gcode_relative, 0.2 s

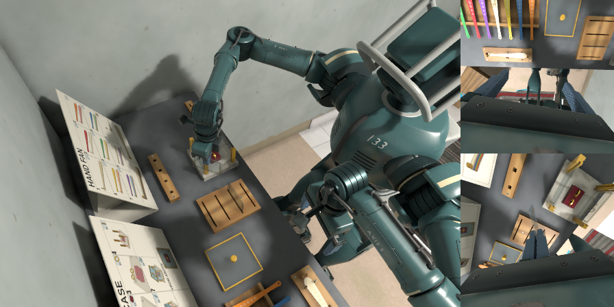R 481 -164 960, 1 0 -100, -63 -78 -1, 2. L 307 173 1070, 0 0 -100, 0 -100 0, 110. Base. Camera 622 386 1768, -22 -55 -81, -95 32 4

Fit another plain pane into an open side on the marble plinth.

T1 G91 G1 X-10.0 Y-42.8 Z5.1 A0.0 B-0.2 C15.3 S0.0
